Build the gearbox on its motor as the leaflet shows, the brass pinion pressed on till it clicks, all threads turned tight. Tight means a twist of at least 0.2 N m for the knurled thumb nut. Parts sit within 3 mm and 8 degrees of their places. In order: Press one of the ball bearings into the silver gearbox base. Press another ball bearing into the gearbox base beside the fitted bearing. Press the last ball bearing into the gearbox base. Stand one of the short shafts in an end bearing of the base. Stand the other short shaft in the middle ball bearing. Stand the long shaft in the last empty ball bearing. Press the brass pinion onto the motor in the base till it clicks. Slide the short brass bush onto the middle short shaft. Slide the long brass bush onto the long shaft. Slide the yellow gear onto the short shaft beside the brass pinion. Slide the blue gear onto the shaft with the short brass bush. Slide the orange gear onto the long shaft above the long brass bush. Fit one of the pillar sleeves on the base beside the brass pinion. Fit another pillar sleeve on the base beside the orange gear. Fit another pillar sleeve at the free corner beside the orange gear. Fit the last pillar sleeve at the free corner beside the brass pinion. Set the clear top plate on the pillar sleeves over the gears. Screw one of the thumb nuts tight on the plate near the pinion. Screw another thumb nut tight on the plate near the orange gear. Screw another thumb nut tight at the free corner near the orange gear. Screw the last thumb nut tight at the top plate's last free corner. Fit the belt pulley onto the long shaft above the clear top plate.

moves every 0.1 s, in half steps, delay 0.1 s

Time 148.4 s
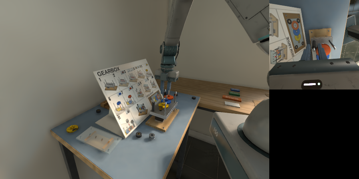C522 R538568406500600501583500444022e544443348

R500464500500500500509
R490436505
R478414512
R462404523
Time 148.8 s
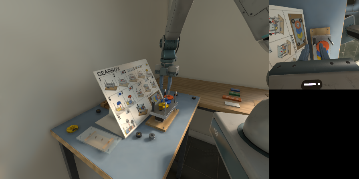C522 R537559407500600501583500444031e546440345

R449406531
R441410536
R437410538
R435414542
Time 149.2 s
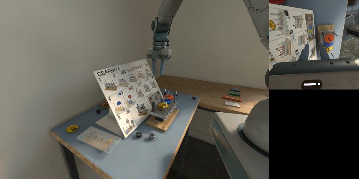C522 R527539413500600501583500444031e547437339

R431420544
R424430549
R418440554
R413456558
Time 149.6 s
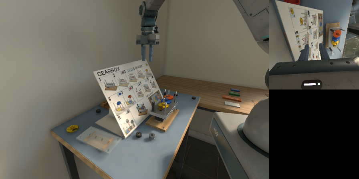C522 R512523422500600501583500444031e543441342

R408472562
R406492565499500502500
R405510567
R415540559
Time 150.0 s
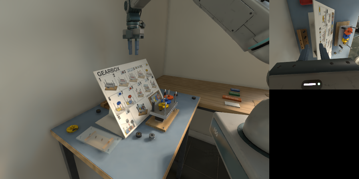C522 R494518435500600500583500444031e533454354

R429570547
R451594528
R471608515
R485616505
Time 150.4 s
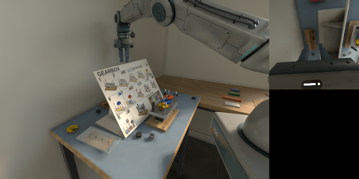C522 R481533443500600500583500444031e527473368

R494618501e475534498
R497614501
R500608500
R500594500
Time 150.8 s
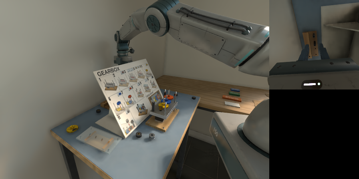C522 R479556443500600500583500444031e522481368

R500582500
R500564500
R502548501
R502530501
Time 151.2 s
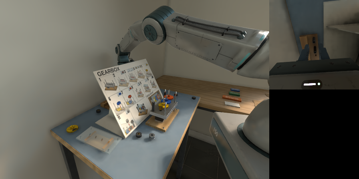C522 R479572443500600500583500444031e520487370

R500516500
hold
hold
R500500500
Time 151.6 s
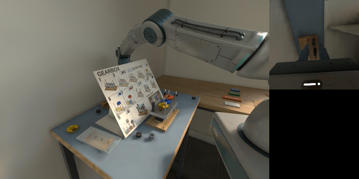C522 R479575444500600500583500444031e520489370

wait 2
R498508499
R498518499
R498528499
R498530499
R498524499
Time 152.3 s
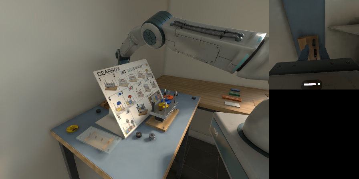C522 R479578443500600500583500444031e519491370

R500516500
hold
hold
R500500500500500500469
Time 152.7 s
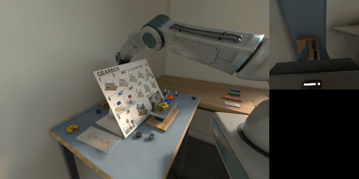C522 R479582443500600500583500444031e519493371

hold
hold
hold
hold
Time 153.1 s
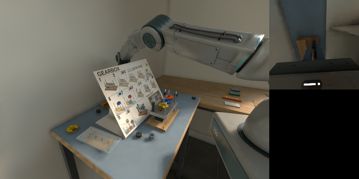C522 R479582443500600500583500444012e519493371

R501486498
R501466498
R500444500
R500432500
R500416500
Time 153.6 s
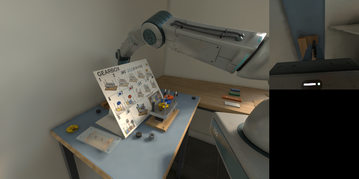C522 R479576443500600500583500444012e519490370

R500402500
R501390498
R502386497
R507384493
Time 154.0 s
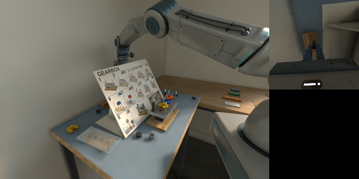C522 R479557443500600500583500444012e522481368

R512384489
R517384485
R520386480e516454479
R530392476
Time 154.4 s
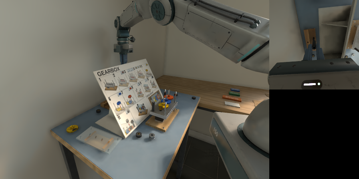C522 R481533441500600500583500444012e526471365

R541398469
R561414463
R579436458
R591474451
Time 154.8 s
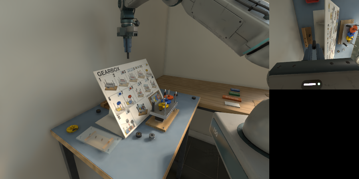C522 R490513435500600501583501444012e531458358

R597508448
R597536448
R592550450
R587560449
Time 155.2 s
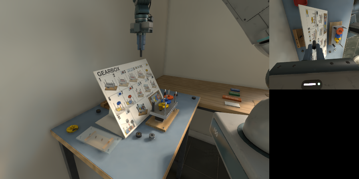C522 R509512425499600500583501444012e542443344

R585564450
R583566449
R582568450
R581570452
